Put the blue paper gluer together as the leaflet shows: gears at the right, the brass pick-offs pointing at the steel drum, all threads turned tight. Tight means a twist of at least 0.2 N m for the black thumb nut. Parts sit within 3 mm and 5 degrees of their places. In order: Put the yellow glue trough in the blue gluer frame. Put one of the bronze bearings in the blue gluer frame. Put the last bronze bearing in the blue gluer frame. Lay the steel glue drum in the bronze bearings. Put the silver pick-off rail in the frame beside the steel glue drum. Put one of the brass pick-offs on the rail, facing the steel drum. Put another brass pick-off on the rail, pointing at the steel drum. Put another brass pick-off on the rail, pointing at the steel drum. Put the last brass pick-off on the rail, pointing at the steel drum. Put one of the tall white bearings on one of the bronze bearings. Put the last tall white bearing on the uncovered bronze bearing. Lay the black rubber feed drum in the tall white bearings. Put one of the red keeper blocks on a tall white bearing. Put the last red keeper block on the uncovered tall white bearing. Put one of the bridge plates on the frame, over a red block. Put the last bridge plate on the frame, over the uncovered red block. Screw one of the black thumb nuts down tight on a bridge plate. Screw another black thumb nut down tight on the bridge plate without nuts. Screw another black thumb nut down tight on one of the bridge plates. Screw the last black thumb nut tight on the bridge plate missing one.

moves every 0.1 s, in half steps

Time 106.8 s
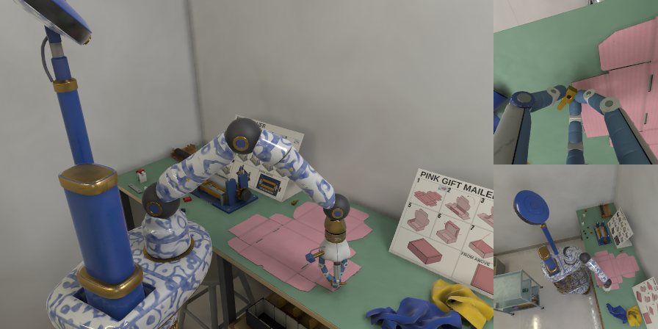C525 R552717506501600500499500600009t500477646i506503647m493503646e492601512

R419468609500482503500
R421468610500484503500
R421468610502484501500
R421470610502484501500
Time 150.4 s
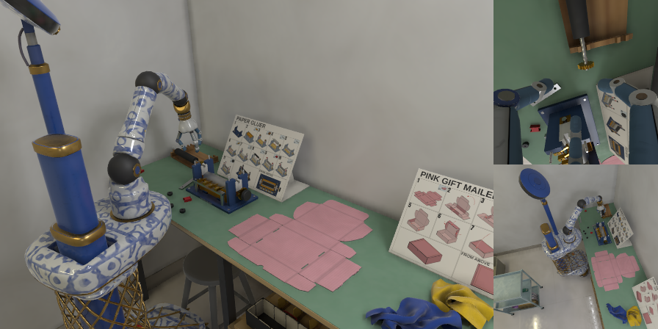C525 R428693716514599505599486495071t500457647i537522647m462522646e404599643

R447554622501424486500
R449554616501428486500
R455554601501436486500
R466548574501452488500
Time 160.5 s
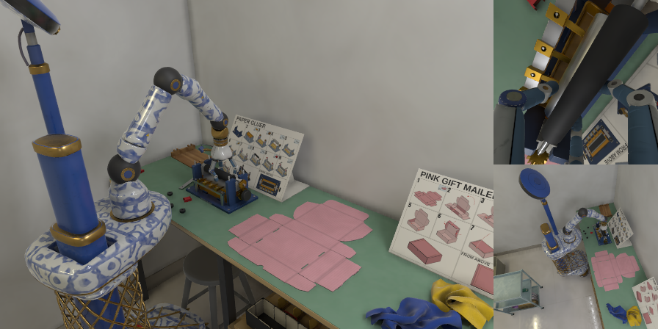C525 R465704658499600503574499568066t500462647i536522647m464522646e429587609

Ri502500500m498501500
Ri498498500m502499500
Ri496498500m503498500
Ri497498500m503498500
R500498500
R500490500
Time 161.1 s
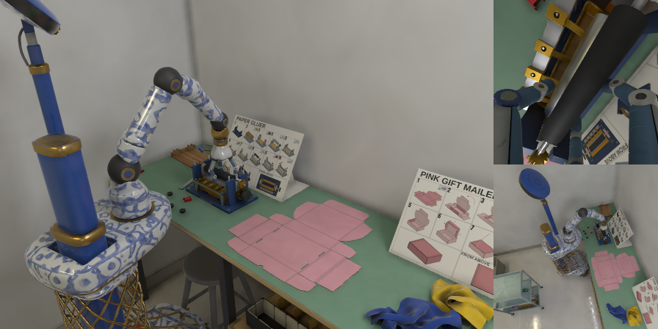C525 R465704658499600503574499568068t500458647i536521647m464522647e429587609

R500478500m501499500
R500464500
R500456500
R500462500
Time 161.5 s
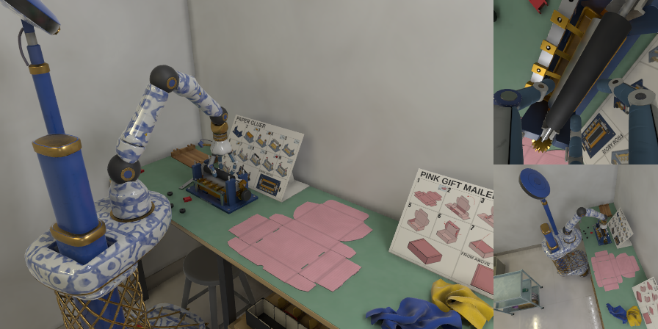C525 R465697658499600503574499568067t500458647i536521647m464521647e425585607

R500474500
R500486500
hold
hold
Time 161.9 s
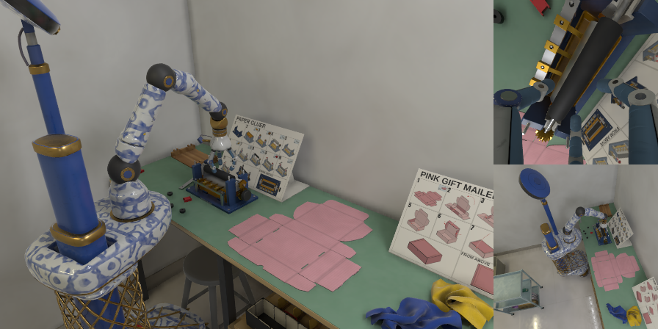C525 R465693658499600503574499568067t500458647i536521647m464521647e424583606

hold
R496494499500508500500
R487488498500520500500
R469486492498544499500
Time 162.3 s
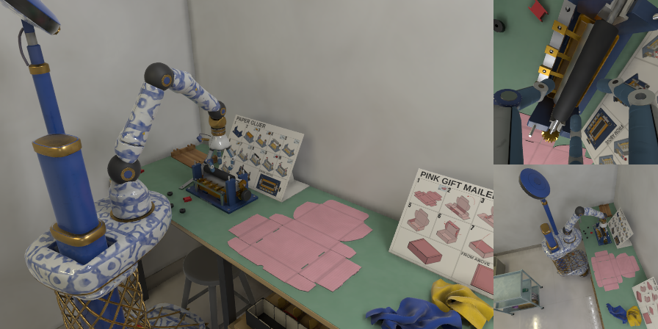C525 R463692658499600503581499559067t500458647i536521647m464521647e422582605

R451490489497566500500
R438494487497584500500
R433498484497596500500
R428502483497602500500
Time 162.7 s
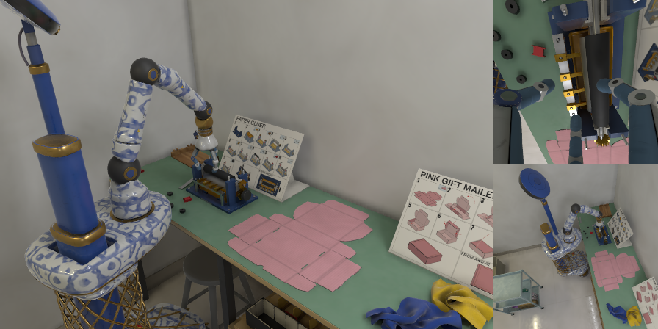C525 R449691655501600502600500498067t500458647i536521647m464521647e411578605

R427510482499602502500
R428522483499602502500
R430536484497600500500
R434556485497594500500
